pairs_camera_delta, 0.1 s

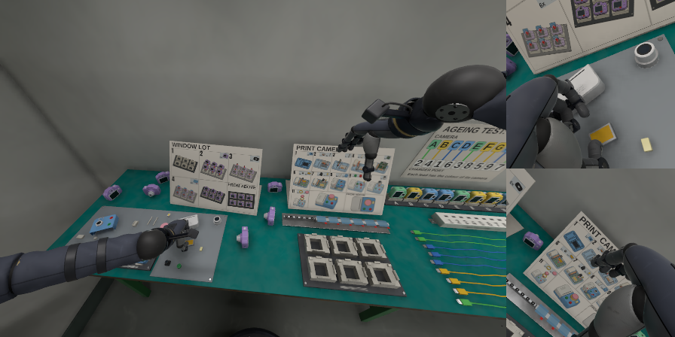R 261 -20 439, 0 76 65, -11 -64 76, 96, tips 15 -12 123, 21 106 124, 4 106 125, -13 107 122, -28 104 102. L -251 272 646, 10 74 66, 19 64 -75, 17, tips 18 -24 107, 17 -70 108, 7 -43 74, -10 -40 66, -21 -39 59. Base. Camera 657, 0 -76 -65

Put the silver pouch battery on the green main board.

R: position x=+0 y=+0 z=+0 | L: position x=+0 y=+10 z=+7 rotation rx=+0.0 ry=+0.1 rz=+0.2 grip=+1 thumb thumb_x=+0 thumb_y=+0 thumb_z=+0 index index_x=+0 index_y=+0 index_z=+0 middle middle_x=+0 middle_y=+0 middle_z=+0 ring ring_x=+0 ring_y=+0 ring_z=-1 little little_x=+0 little_y=+0 little_z=+0 | base forward=+0 left=+0 turn_left=+0.0
